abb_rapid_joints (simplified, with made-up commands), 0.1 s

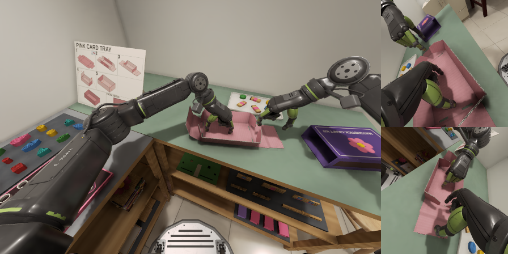R joints 77 67 -57 97 110 -86 -41, 441 -306 873, -1 -6 -100, 30 95 -6, 46, tips 15 5 123, 15 88 123, 6 43 75, -9 40 66, -21 39 60. L joints 82 5 -74 71 100 -72 -38, 470 -119 815, 1 0 -100, 18 98 0, 55, tips 15 0 125, 14 -95 125, 6 -44 73, -10 -41 65, -21 -39 58. Torso joints 232. Base. Head 0 45. Camera 100 -1 1204, 71 0 -71, 0 -100 0
T_ROB_R: MoveAbsJ [76.5,67.5,-56.8,97.0,109.9,-86.2,-41.2], v10, fine, tool0;
T_ROB_R: g_MoveTo 45.5;
T_ROB_R: Set_thumb [15.1,5.1,122.7];
T_ROB_R: Set_index [15.1,87.7,122.8];
T_ROB_R: Set_middle [6.4,43.5,74.7];
T_ROB_R: Set_ring [-9.5,39.7,65.6];
T_ROB_R: Set_little [-20.9,38.8,59.8];
T_ROB_L: MoveAbsJ [82.5,5.3,-73.9,71.0,99.5,-72.0,-38.2], v10, fine, tool0;
T_ROB_L: g_MoveTo 54.6;
T_ROB_L: Set_thumb [15.4,0.3,124.6];
T_ROB_L: Set_index [13.6,-94.9,124.8];
T_ROB_L: Set_middle [6.2,-43.7,72.9];
T_ROB_L: Set_ring [-9.9,-40.7,64.8];
T_ROB_L: Set_little [-21.0,-39.4,58.3];
Set_torso [232.0];
Set_base [0.0,0.0,0.0];
Set_head [0.0,44.9];

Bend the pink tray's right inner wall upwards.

T_ROB_R: MoveAbsJ [74.5,68.2,-56.1,92.5,111.5,-85.7,-46.8], v200, fine, tool0;
T_ROB_R: g_MoveTo 40.0;
T_ROB_R: Set_thumb [15.1,7.1,119.8];
T_ROB_R: Set_index [15.1,84.7,116.8];
T_ROB_R: Set_middle [6.4,43.5,73.7];
T_ROB_R: Set_ring [-10.5,39.7,65.6];
T_ROB_R: Set_little [-20.9,39.8,59.8];
T_ROB_L: MoveAbsJ [81.3,5.2,-75.0,70.6,98.8,-71.8,-38.9], v100, fine, tool0;
T_ROB_L: g_MoveTo 53.1;
T_ROB_L: Set_thumb [15.0,-0.2,124.8];
T_ROB_L: Set_index [15.1,-93.9,125.4];
T_ROB_L: Set_middle [6.3,-43.7,72.5];
T_ROB_L: Set_ring [-9.9,-40.8,64.2];
T_ROB_L: Set_little [-20.7,-39.5,58.3];
